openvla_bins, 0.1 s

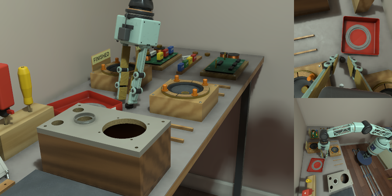R -62 -12 1155, -15 97 21, -69 -26 68, 41. Camera 1316, -2 -93 -38

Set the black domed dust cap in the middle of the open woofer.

128 132 129 128 128 128 60
